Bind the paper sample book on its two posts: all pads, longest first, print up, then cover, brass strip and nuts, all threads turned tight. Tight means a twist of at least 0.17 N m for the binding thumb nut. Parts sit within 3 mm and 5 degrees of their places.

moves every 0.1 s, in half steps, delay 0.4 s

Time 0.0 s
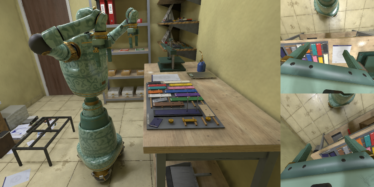C523 R450545470500600500531500595110e388514440 L486537569500600500531500595110e481490641

hold
B501499500
B502497499
R500500500 L500500500 B504494497
B507491496
B510488495
B512485494
B513482493
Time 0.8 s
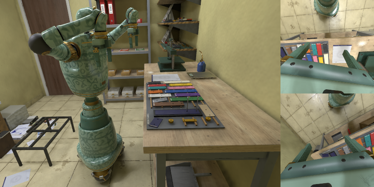C523 R450545469500600500531500595110e388514439 L486537568500600500531500595110e482490640

L499498499 B515479492
B518477490
B520474489
B521472489
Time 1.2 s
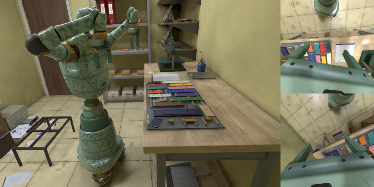C523 R451545461500600500532500595110e388514434 L489537560500600500533500594110e485490633

B523470488
B524468487
B526466486
B527465486
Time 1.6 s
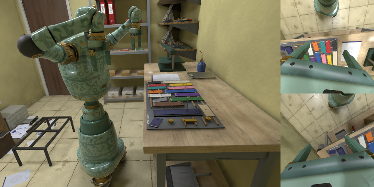C523 R451545447500600500535500594110e388514422 L492537545500600500536500593110e490490619

B528464485
B528462485
B528461485
B529461484
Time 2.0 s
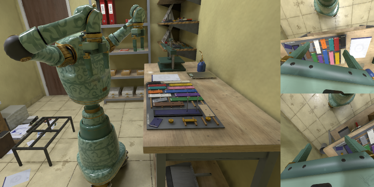C523 R452545428500600500539500592110e387514406 L496537524500600500539500592110e497490599

B530461484
B529461484
B529462485
B529462485
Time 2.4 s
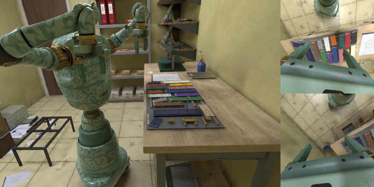C523 R451545406500600500543500590110e386514387 L500537500500600500543500590110e504490575

B528463485
B527464485
B526465486
B525466486
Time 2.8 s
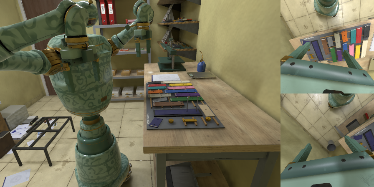C523 R450545384500600500547500588110e384514368 L503537475500600500548500588110e510490550

B524468487
B523470488
B521473489
B519475490
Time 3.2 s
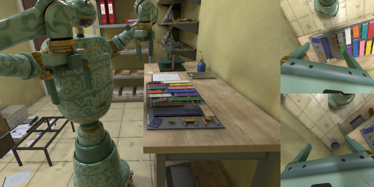C523 R448545363500600500551500586110e381514350 L505537452500600500551500586110e515490526

B518477491
B516480492
B513483493
B511485494
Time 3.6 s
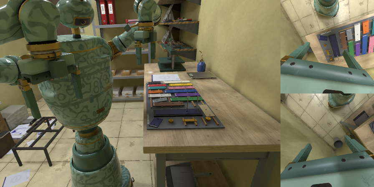C523 R445546346500600501554500584110e378514335 L505537433500600500554500584110e518490506

B509488495
B506491496
B504495498
hold
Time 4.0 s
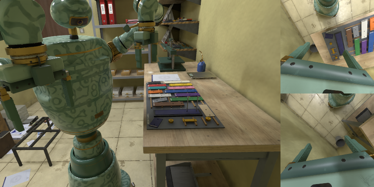C523 R443546335500600501556500583110e375514325 L505537421500600500556500583110e520490492

hold
hold
hold
hold
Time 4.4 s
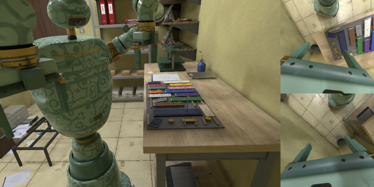C523 R442546330500600501556500583110e374514320 L505537416500600500557500582110e521490486

hold
hold
L518508510500494500480
L539520519500488500500
